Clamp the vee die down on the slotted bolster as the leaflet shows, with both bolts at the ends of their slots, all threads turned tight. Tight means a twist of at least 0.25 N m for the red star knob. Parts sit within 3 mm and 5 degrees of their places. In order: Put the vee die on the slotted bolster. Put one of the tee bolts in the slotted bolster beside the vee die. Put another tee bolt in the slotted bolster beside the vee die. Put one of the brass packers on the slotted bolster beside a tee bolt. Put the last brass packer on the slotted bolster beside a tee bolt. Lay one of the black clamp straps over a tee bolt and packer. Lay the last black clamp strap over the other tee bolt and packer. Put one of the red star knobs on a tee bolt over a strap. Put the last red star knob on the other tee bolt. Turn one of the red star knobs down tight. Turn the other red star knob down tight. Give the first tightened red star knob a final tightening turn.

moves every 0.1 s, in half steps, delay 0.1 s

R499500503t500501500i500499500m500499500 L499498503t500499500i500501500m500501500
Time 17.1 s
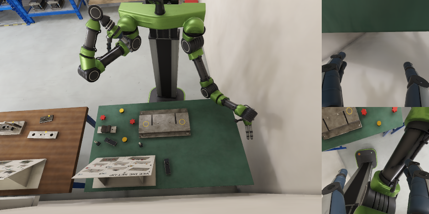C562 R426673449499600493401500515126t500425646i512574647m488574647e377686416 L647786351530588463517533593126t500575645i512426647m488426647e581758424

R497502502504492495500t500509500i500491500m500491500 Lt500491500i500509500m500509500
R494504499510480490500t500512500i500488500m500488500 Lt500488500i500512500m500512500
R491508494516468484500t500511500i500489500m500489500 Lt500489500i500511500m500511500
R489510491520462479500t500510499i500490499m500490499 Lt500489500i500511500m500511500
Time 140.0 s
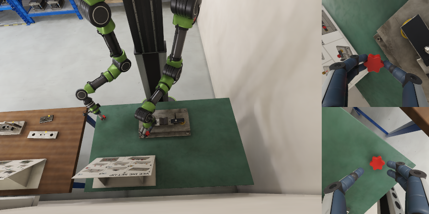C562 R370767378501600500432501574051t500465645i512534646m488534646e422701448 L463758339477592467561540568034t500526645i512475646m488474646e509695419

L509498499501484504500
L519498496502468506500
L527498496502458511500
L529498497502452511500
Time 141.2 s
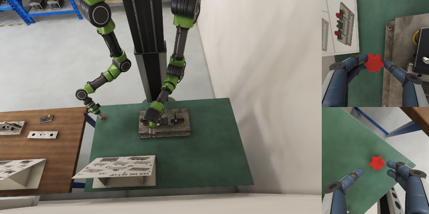C562 R370767378501600500432501574051t500465645i512534646m488534646e422701448 L474756338489592461501539592034t500526645i512475646m488474646e514697422

L533484514508450509500
L535484515510450508500
L535482515510450508500
L537482518510450508500
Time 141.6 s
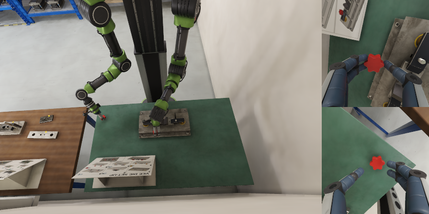C562 R370767378501600500432501574051t500465645i512534646m488534646e422701448 L479754340495593463473534590034t500526645i512475646m488474646e517698425

L537482518510450508500
L538482520510450508500
L539482522510450508500
L539482525510450510500
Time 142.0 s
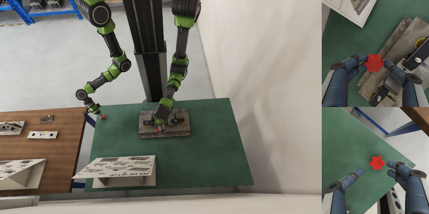C562 R370767378501600500432501574051t500465645i512534646m488534646e421701448 L485751343501595469447527580034t500526645i512475646m488474646e519698428

L539484525510450510500
L538486527510450508500
L538486527510450508500
L538488527510450508500
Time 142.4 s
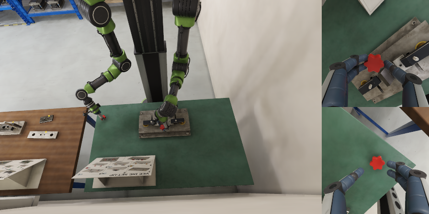C562 R370767378501600500432501574051t500465645i512534646m488534646e421701448 L491749347504597475426520564034t500526645i512475646m488474646e522700433

L539488529510450508500
L539488529510452508500
L537490530510452508500
L537490530510450508500
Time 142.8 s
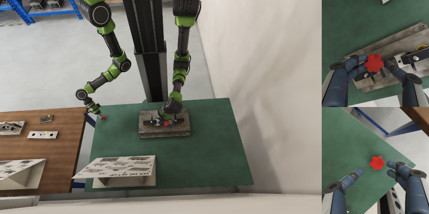C562 R370767378501600500432501574051t500465645i512534646m488534646e421701448 L497747351506598482410513542034t500526645i512475646m488474646e524700438

L537492530511450509500
L537492530510450508500
L537496530510450508500
L537496530510450508500
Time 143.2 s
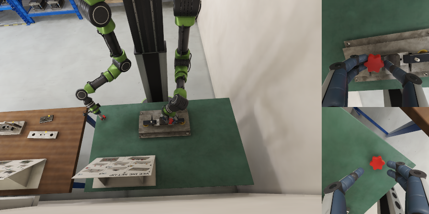C562 R370767378501600500432501574051t500465645i512534646m488534646e421701448 L503746356505599489401507516034t500526645i512475646m488474646e525701444

L537500530510450508500
L536502531510450508500
L536510531510450508500
L534518528508452509500
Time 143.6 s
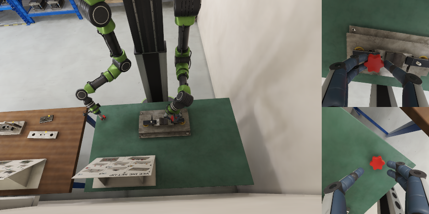C562 R370767378501600500432501574051t500465645i512534646m488534646e421701448 L509746361503600497401502488034t500526645i512475646m488474646e526701450

L525532522506466505500
L515540514
L506532508
hold
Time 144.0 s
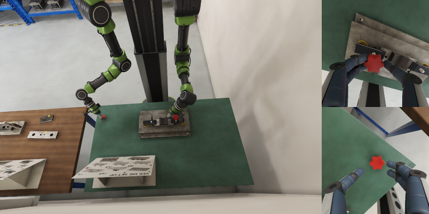C562 R370767378501600500432501574051t500465645i512534646m488534646e421701448 L513751364500600501405500470034t500526645i512475646m488474646e525701455

hold
hold
hold
hold
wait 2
